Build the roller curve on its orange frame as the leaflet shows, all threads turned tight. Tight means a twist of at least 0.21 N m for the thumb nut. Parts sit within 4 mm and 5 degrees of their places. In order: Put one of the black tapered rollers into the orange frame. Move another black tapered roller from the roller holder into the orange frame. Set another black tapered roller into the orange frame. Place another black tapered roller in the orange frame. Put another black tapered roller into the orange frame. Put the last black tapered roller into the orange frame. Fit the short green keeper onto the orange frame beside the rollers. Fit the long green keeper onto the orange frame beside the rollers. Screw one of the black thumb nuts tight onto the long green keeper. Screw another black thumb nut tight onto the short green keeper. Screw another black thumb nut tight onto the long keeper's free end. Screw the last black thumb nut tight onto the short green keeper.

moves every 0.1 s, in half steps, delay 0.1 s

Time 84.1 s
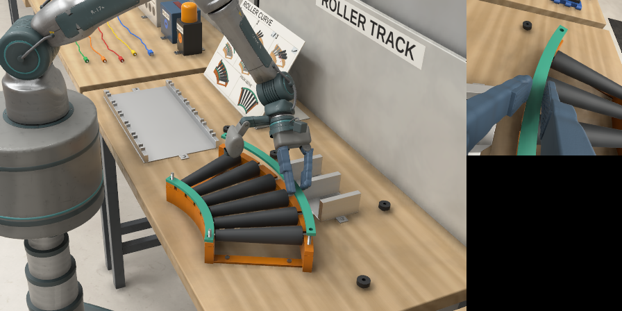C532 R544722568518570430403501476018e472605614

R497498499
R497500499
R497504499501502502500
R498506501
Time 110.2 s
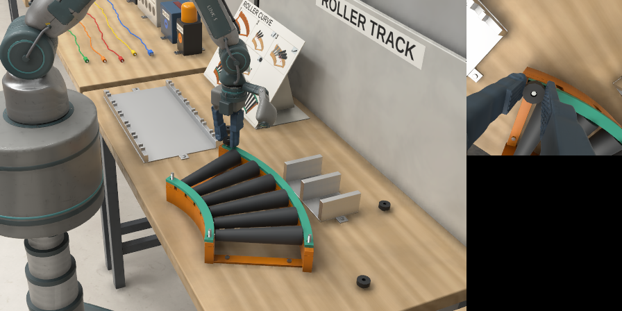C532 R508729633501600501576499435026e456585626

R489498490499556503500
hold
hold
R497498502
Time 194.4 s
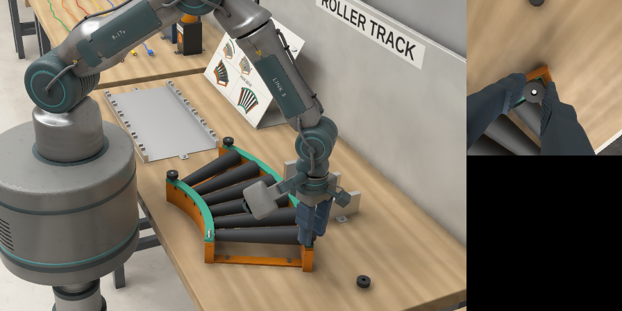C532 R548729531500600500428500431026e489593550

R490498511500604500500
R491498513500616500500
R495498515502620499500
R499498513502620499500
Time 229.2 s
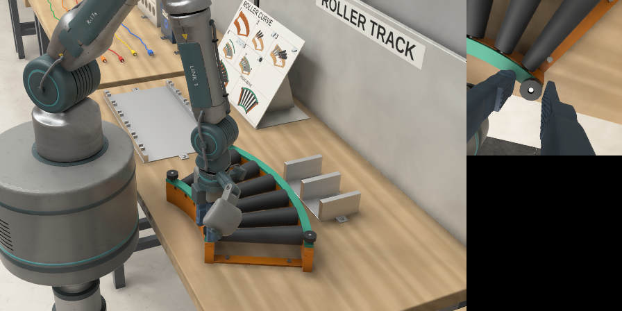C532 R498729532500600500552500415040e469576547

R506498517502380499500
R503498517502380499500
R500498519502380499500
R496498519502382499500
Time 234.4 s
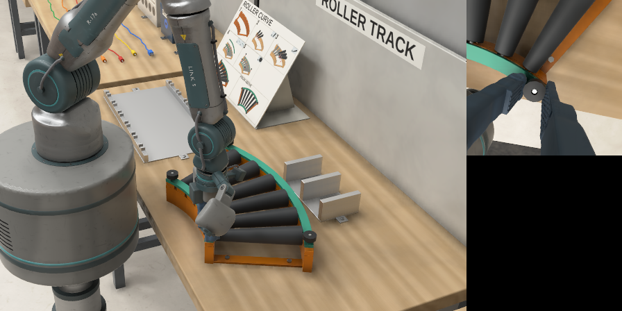C532 R496730533501600500526500403026e469576546

R491498501501556502500
hold
hold
R497498502500500500500
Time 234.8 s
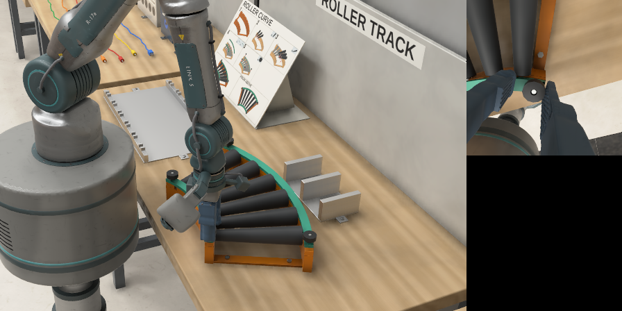C532 R495730533500600500482500402040e469575546

hold
hold
R500496496500480500500
R502494492500456500500
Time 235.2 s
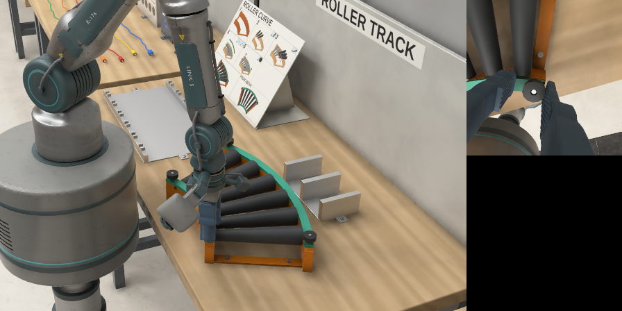C532 R495730533500600500482500402040e469575546

R508496495500422500500
R514498500500396500500
R516498507502382499500
R514496510502380499500
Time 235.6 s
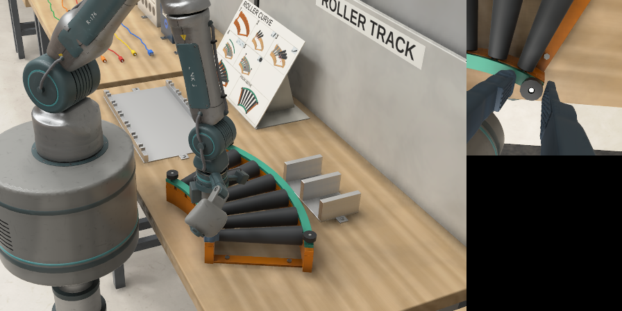C532 R497730532500600500532500405040e469576546

R509498514500380500500
R508498516500380500500
R504498518502382499500
R500498519502382499500
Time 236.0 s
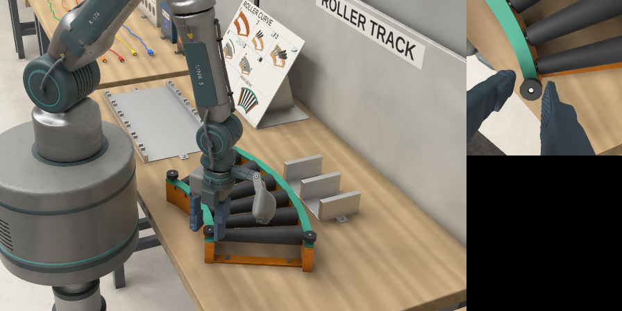C532 R500729534499600500593501464040e471576548

R495498518502380499500
R490498518502380499500
R487496517502380499500
R485496514502380499500
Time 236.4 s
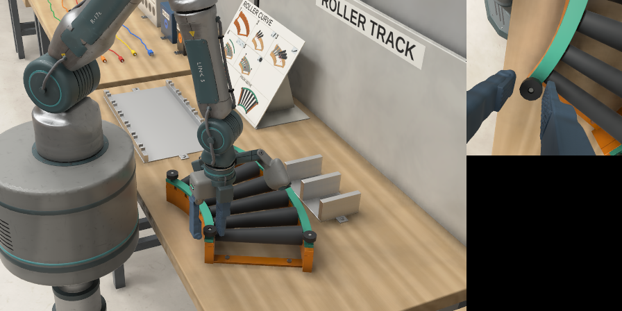C532 R500730538500600500588501548040e471576550

R483498511502380499500
R481498507500382500500
R479498504500382500500
R477498500501380502500
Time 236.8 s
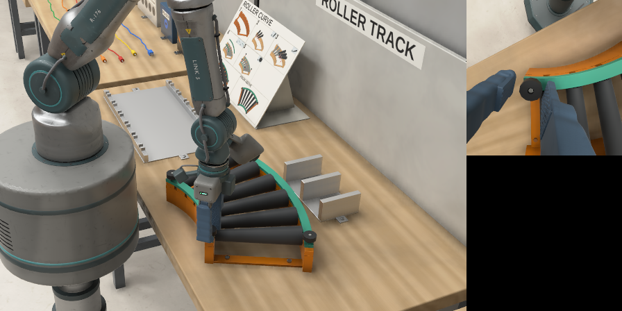C532 R497730540500600500520500598040e470575551

R478498495501380502500
R482496490502380499500
R484498489502380499500
R484498486500380500500
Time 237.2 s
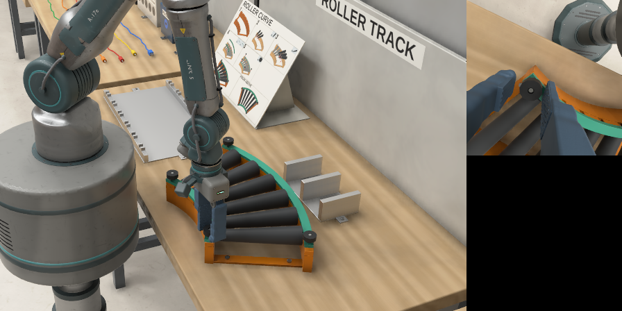C532 R493729540500600500438500579040e469574550

R489498483498380501500
R493498481498380501500
R497498481500380500500
R501498483500386500500
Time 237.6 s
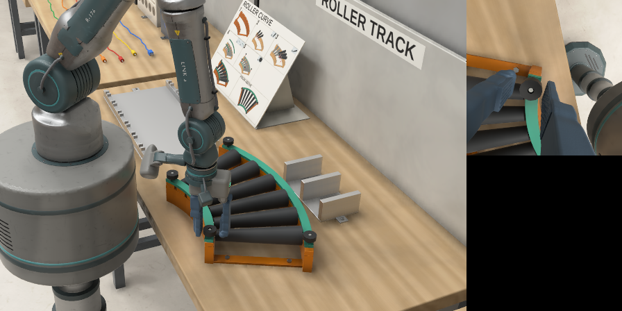C532 R491729536500600500400500504040e468574548

R505498490500416500500
R506500499500452500460
R506500501500480500500
hold
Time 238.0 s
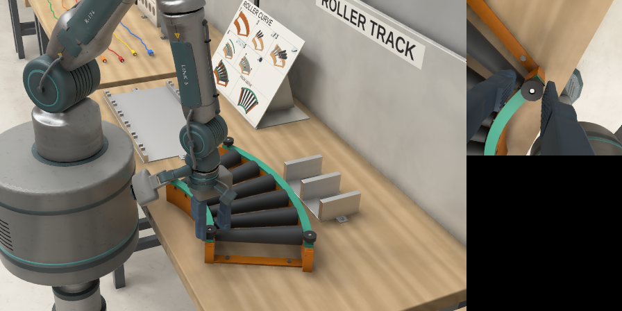C532 R492730534500600501416500445040e468575546

hold
R498498501499500498500
hold
hold
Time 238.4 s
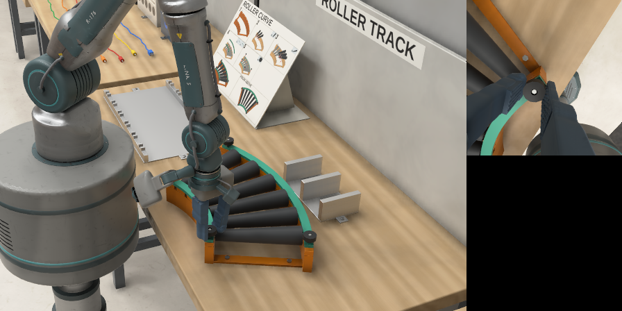C532 R493730534500600500418500443026e468575547

hold
R495498503499538498500
R494498509499576498500
R496498512500602500500
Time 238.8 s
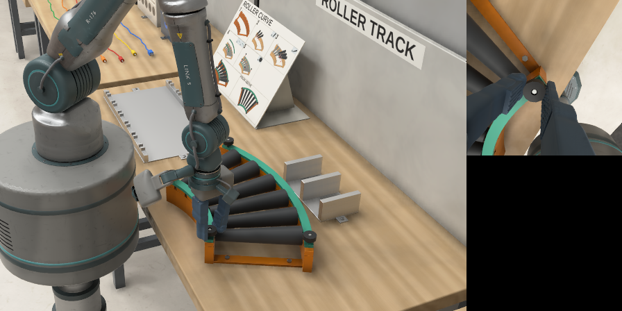C532 R493730534500600500413500450026e468575547

R497498514502614499500
R500498514502620499500
R501498513500622500500
R505498511500622500500
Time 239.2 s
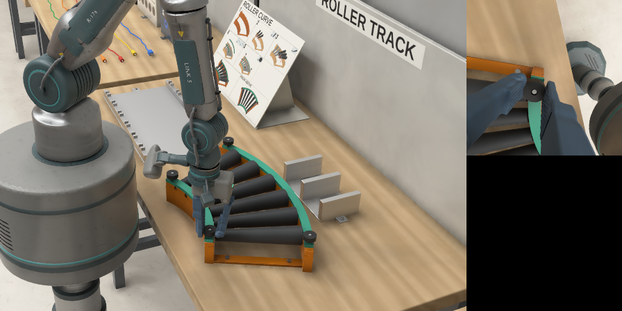C532 R492730537500600500404500527026e469575548

R506498510499622498500
R510498508499620498500
R510498505499620498500
R511498503499620498500
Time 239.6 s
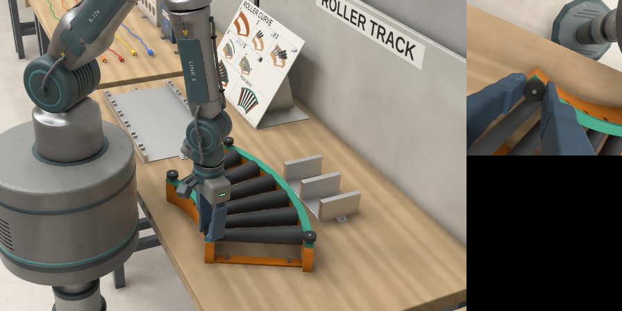C532 R494730539499600500460500592026e470575550

R511498498499622498500
R511498495497622499500
R509498492497620499500
R508498490497620499500
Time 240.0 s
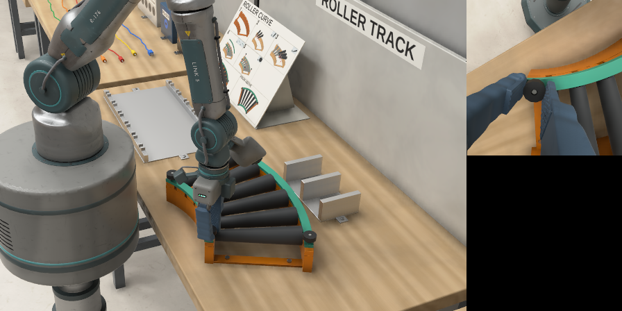C532 R497730539499600501545499589026e471575550

R504498488497620499500
R501498487497622499500
R499498487498622501500
R496498486498620501500
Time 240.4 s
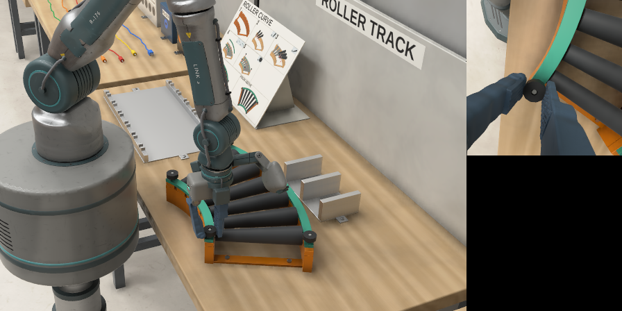C532 R499730537500600501598499522026e471576549

R493498485498620501500
R490498488499620503500
R488498489499622503500
R486498492499622503500
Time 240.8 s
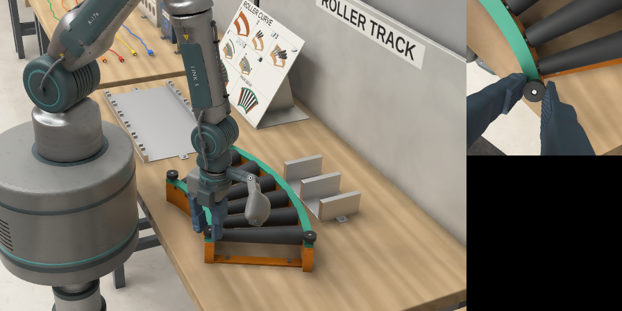C532 R498730534501600501579499439026e470576547

R484498493499620503500
R485498498499608503500
R486498500499592503514
R491498501501556502500
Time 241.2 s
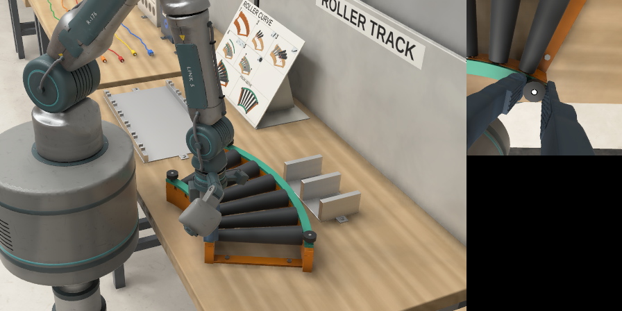C532 R496730533501600500507500400026e469576546

hold
hold
hold
hold
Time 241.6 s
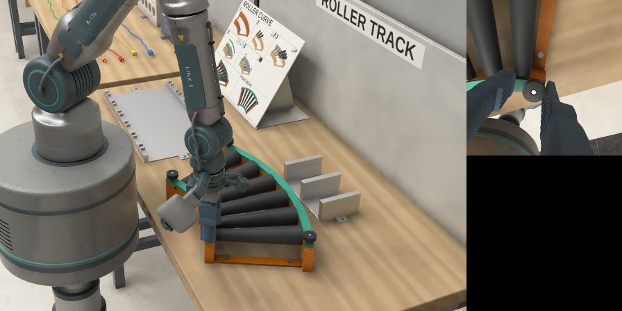C532 R495730533501600500482500402040e469576546

R500496496500480500500
R502496492500456500500
R507496493500424500500
R512496500500396500500
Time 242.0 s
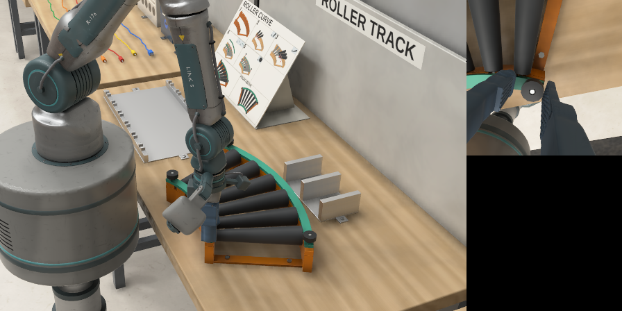C532 R496730532500600500497500400040e469576546

R516496507500382500500
R515498512500380500500
R511498514502380499500
R506498517502380499500
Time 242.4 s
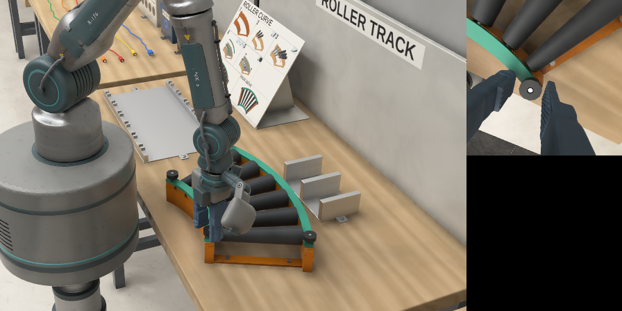C532 R499730533499600500569500428040e470576547

R503498517502382499500
R500498519501382497500
R496498519502380499500
R490498518502380499500
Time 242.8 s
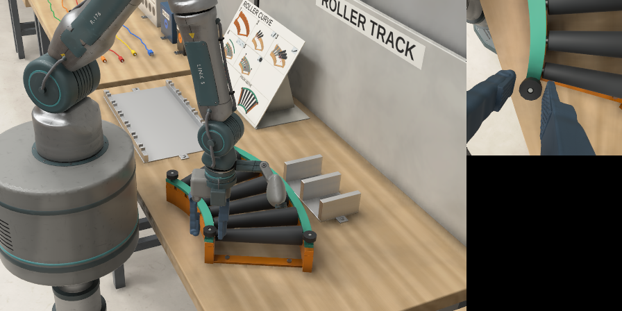C532 R500730536500600500600500506040e471576549

R487498517502380499500
R485496514502380499500
R483496511500380500500
R481498507500382500500
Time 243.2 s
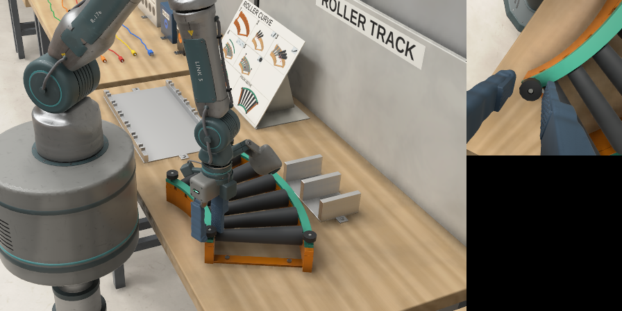C532 R498730540500600500559500580040e471575551

R479498504500382500500
R478498499502380499500
R478498495503380501500
R480498491501380502500
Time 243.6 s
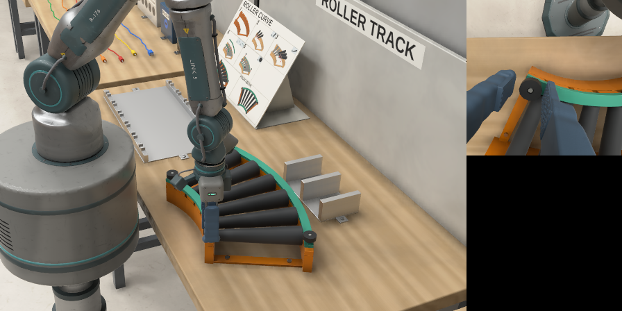C532 R495730541500600500477500597040e470574551

R483498487500380500500
R486498485500380500500
R489498483500380500500
R494498483500380500500
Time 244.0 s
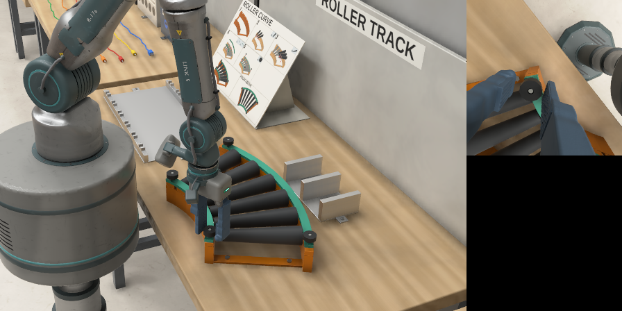C532 R492730538500600500411500546040e468574549

R497498481500380500500
R501498483500386500500
R504498491500416500500
R506500499497452499460
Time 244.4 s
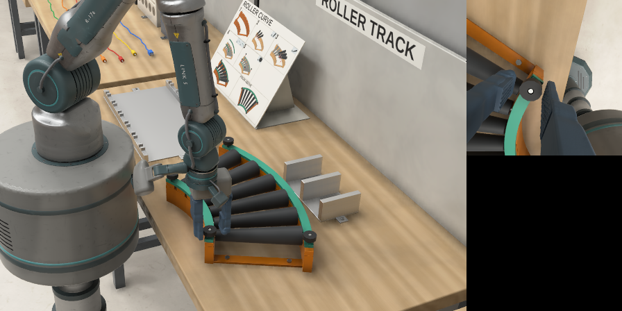C532 R491730534500600501407500463040e468575546

R506500501497478499500
R501498502
hold
hold
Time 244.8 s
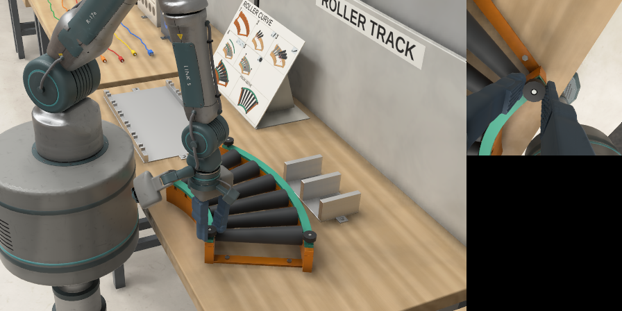C532 R493730534500600500418499442027e469575547

hold
R495496503501538497500
R494496509501576497500
R495496510500602500500
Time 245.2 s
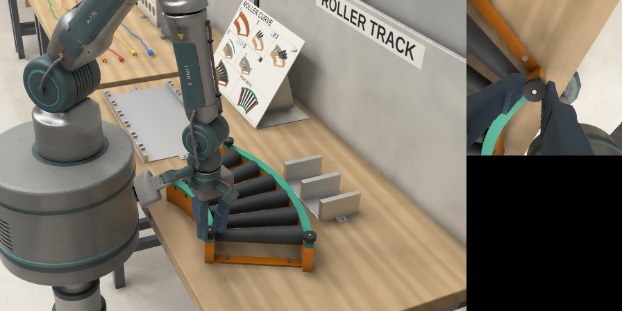C532 R493730534500600500413499450026e469575547

R496496512500614500500
R499496513500620500500
R501496513502620499500
R505496511501620497500
